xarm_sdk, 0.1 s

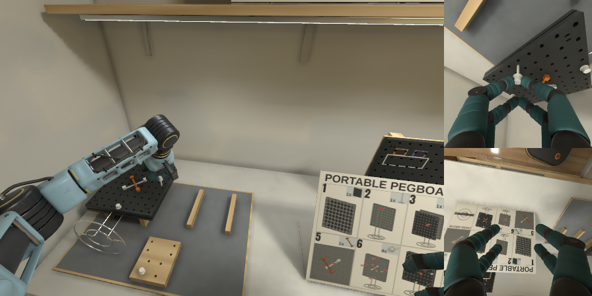R 382 -213 1155, 32 11 -94, -32 95 0, 55, tips 19 -36 131, 19 35 131, -19 36 131, -19 -36 131. L 558 426 1019, 21 39 -90, -88 47 0, 7, tips 19 11 130, 19 -12 131, -19 -5 128, -19 7 128. Base. Head 21 34. Camera 136 32 1485, 77 30 -57, 36 -93 0
right.set_servo_cartesian([382.0, -213.0, 1155.0, -179.9, 19.8, -161.3])
right.set_gripper_position(421)
right.move_thumb(18.6, -36.0, 131.1)
right.move_index(18.6, 35.4, 131.1)
right.move_middle(-18.6, 35.6, 130.8)
right.move_ring(-18.6, -35.5, 130.6)
left.set_servo_cartesian([557.9, 426.5, 1018.5, -180.0, 26.5, -117.8])
left.set_gripper_position(52)
left.move_thumb(18.6, 10.8, 130.2)
left.move_index(18.6, -12.2, 130.6)
left.move_middle(-18.6, -4.8, 127.8)
left.move_ring(-18.6, 6.5, 127.9)
base.move(0.0, 0.0, 0.0)
head.move(21.2, 34.3)

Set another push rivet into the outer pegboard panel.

right.set_servo_cartesian([382.3, -213.1, 1154.8, -180.0, 19.8, -161.3])
right.set_gripper_position(423)
right.move_thumb(18.6, -36.2, 131.1)
right.move_index(18.6, 35.7, 131.1)
right.move_middle(-18.6, 35.4, 130.7)
right.move_ring(-18.6, -35.2, 130.7)
left.set_servo_cartesian([558.2, 426.3, 1011.8, -179.9, 26.5, -117.8])
left.set_gripper_position(0)
left.move_thumb(18.6, -1.0, 125.1)
left.move_index(18.6, 6.8, 121.7)
left.move_middle(-18.6, 6.5, 122.1)
left.move_ring(-18.6, -4.4, 122.7)
base.move(0.0, 0.1, 0.0)
head.move(21.1, 34.4)
